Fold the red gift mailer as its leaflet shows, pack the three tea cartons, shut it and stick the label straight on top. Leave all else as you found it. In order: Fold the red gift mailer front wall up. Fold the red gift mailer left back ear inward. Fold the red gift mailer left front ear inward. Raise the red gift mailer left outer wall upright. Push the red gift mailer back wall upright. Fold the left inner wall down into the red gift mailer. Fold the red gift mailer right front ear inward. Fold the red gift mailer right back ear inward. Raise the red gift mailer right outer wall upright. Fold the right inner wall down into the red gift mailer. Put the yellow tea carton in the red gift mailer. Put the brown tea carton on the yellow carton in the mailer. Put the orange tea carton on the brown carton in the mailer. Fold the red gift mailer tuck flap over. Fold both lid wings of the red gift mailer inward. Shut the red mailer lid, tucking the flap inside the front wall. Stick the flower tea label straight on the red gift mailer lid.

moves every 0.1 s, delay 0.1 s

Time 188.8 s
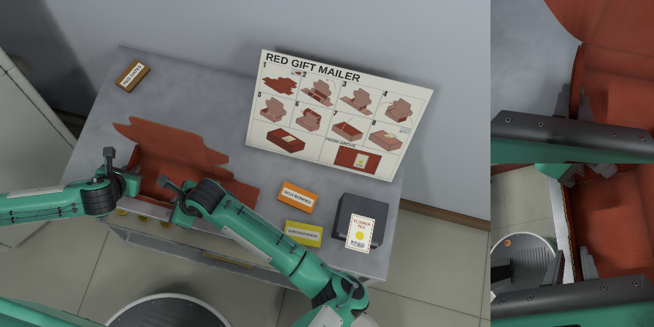C569 R456807332451587512527501596025e557769269 L430811362518576563597499474009e328766311

R508486496
R513476496499502500500
R514476496494510502500e513490497
R512480495488519505500
R510486495483526508500
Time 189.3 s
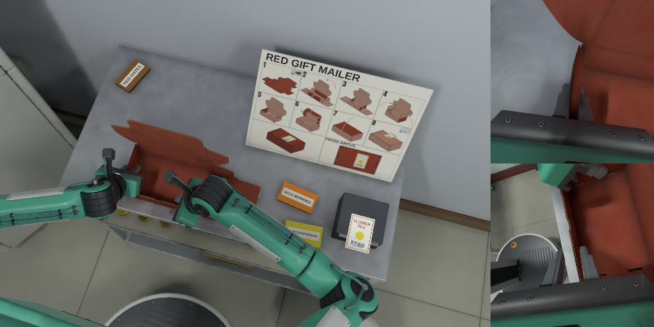C569 R460798330451586512536507593025e561765268 L430810362517575564597500475009e329767310

R509490495481529508496
R509493495481530508500
R509493494481530508495
R509494493481530509500
R509495493481530509495
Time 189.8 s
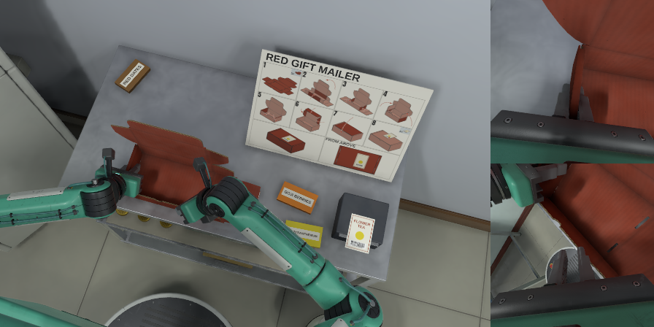C569 R465793328444582511572542555016e564769261 L430810362517575564597500475009e328767310

R509496493481530508500
R510497492480529508497
R510497492480530508500
R510497492480530508500
R509497492479527510500
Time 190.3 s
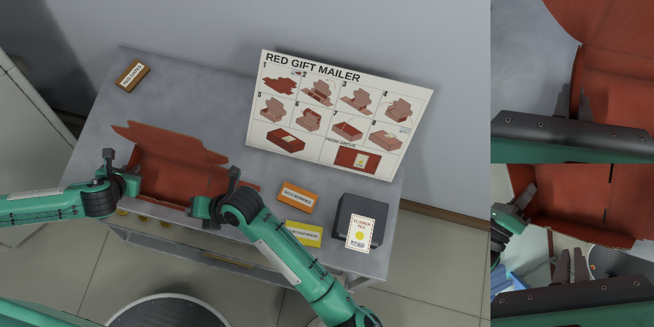C569 R470791324439578515578563493007e565773251 L430810362517575564597500475009e328767310

R509497492477524512493
R510498492475523513500
R510499492475523514500
R510501492475523514500
R509503492475523514500
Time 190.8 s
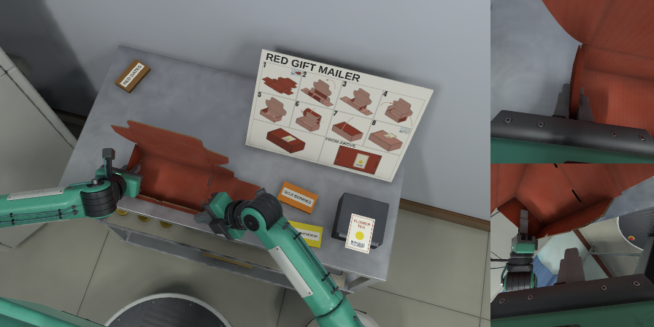C569 R475791321428568512547561437000e567777241 L430810362517575564597500474009e328767310

R508505493475523514500
R507508494475522513500
R505510495475522513500
R503511496475522514500
R503511497475523514500
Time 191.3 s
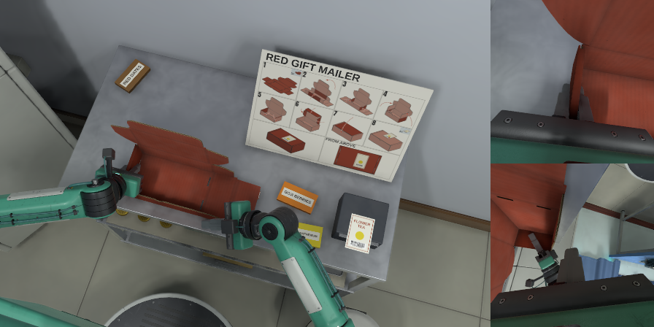C569 R479795318418555515502530404000e566781228 L430810362517575564597500474009e328767310

R503513497476521513500
R502520499484514508500
R501526501494506503500
R501519502499502501500
hold
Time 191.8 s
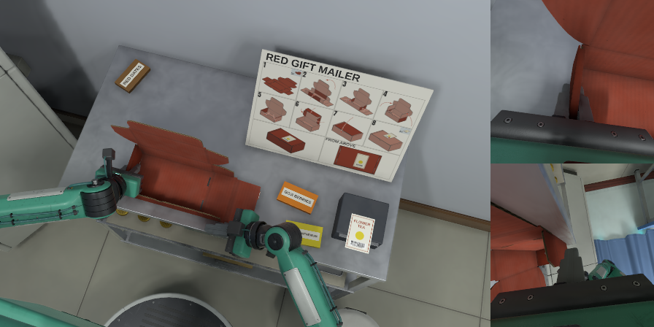C569 R480805318415547522475500403000e562785219 L430810362517575564597500475009e329767310

R500501499
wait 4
L499499499
hold
hold
hold
R502500509
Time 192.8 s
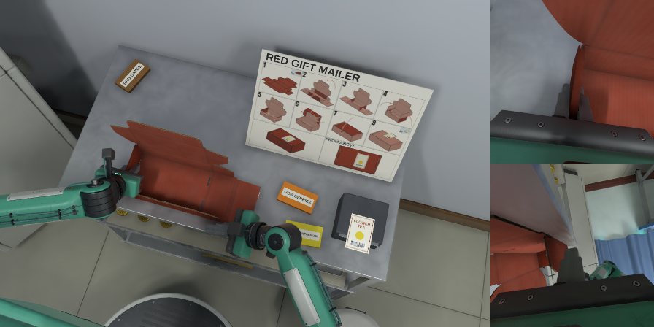C569 R481805318415547523474500403000e562785218 L430810362517575564597500475009e328767310

R504501519
R504500524
R502499523
R497499523
R490500523
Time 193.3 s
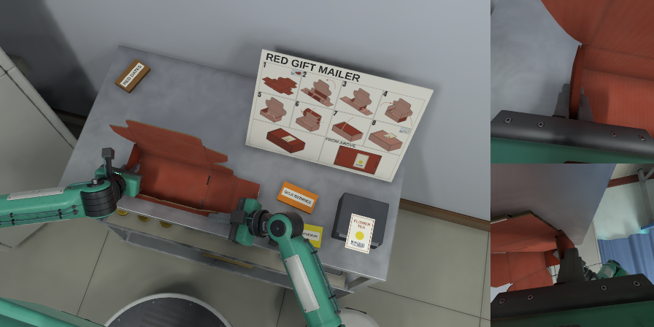C569 R482806327414547522475500403000e560786226 L430811362516575565597500476009e329767310

R484500520
R481499515
R482499509
R482499504
R484499500
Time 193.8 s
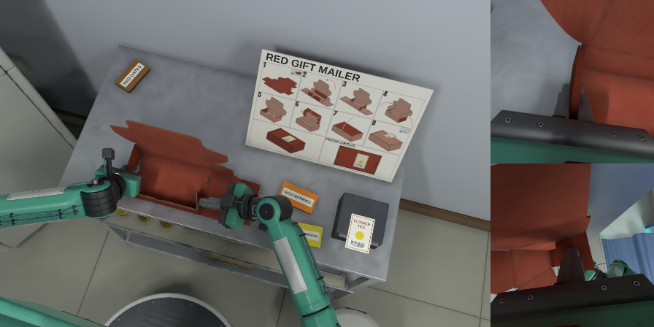C569 R474806336414547522475500403000e553788237 L430811362517575564597500475009e328767310

R485499497
R487500495
R488500494
R491499494
R497499497
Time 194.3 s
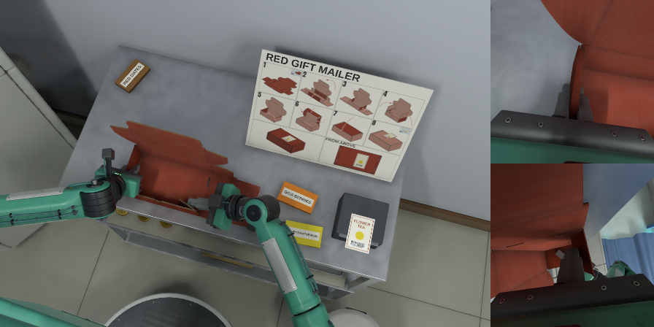C569 R467806335415547522474500403000e551790237 L430811361517575564597500474009e328766310

R513498508
R529497518
R544495521
R551495518
R554494519
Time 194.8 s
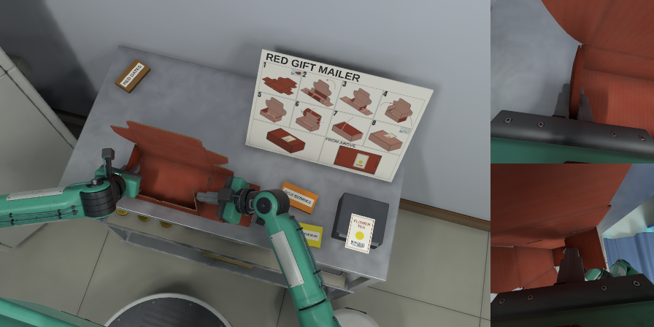C569 R480805342414547522475500403000e555786240 L430811362517575564597500474009e328767310

R550495524
R539498534
R525501541
R497504534
R475505520
